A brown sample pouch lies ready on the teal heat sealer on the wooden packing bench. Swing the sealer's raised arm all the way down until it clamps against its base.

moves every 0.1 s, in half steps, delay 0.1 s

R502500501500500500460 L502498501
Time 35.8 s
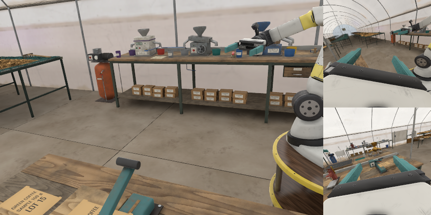C521 R581554530429507430430494571110e686523516 L612551399439509579575538554110e711526410

R494502493500500500460
R480504480501500498460 L503500503
R460508464504502495460 L503500503
R446512450507502492460
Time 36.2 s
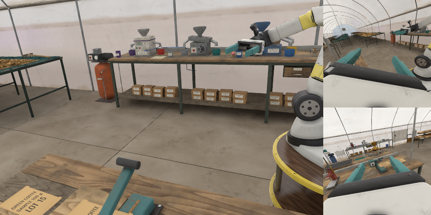C521 R577555527429508431430494571076e686522516 L612551399439509579575538554110e711526410

R435516440508502490460
R428520435509504488460
R427522432509504486460
R427520432512504485473
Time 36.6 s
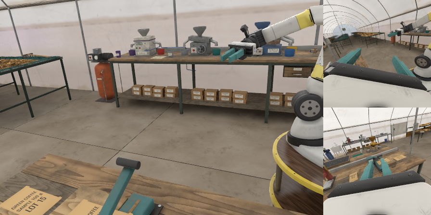C521 R562559513429519433431495572016e684522516 L612551399439509579575538554110e711526410

R427522432513504483500
R427522432513504483500
R427522432513506481500
R427522432513506481500
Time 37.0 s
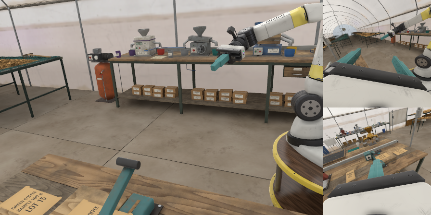C521 R546564498431534437432497573000e676520517 L612551399439509579575538554110e711526410

R427524432515504482500
R426524434515504482500
R428526435515506482500
R428526435514506480500
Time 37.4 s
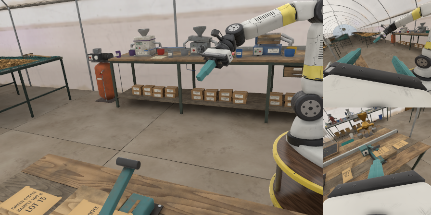C521 R529569483435551444434499575000e662518519 L612551399439509579575538554110e711526410

R428526435514504480500
R428526435513504481500
R428526435513506483500
R428526435514506486500
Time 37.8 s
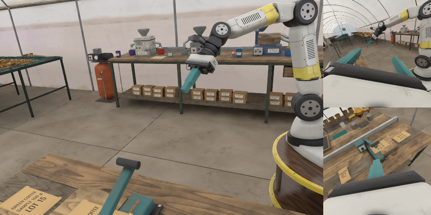C521 R514575468442566452436500577000e641519523 L612551399439509579575538554110e711526410

R428528435512504485500
R430530436512504485500
R429532438511504487500
R430532436511504487500e397552428
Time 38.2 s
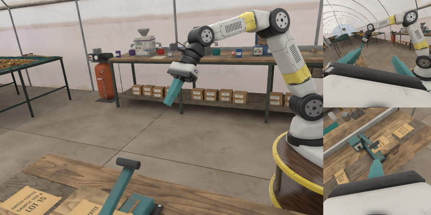C521 R497582453449576460438500579000e614527522 L612551399439509579575538554110e711526410

R437532440509504488500e411554418
R446530444507502492500
R457524461504502495500
R469516474503502497500
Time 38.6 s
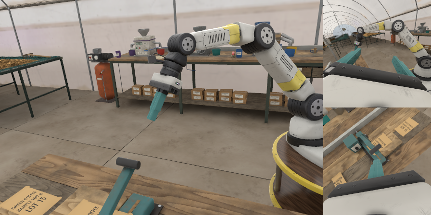C521 R484589440456583466440501580000e594538506 L612551399439509579575538554110e711527410

R481508487
hold
R502498501
hold
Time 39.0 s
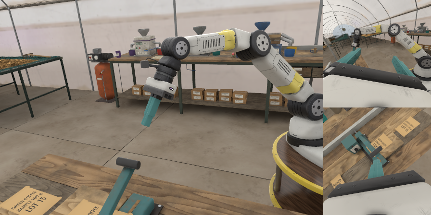C521 R480591437456584468441500580000e588544500 L612551399439509579575538554110e711527410

hold
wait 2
R502498505
hold
R502498505
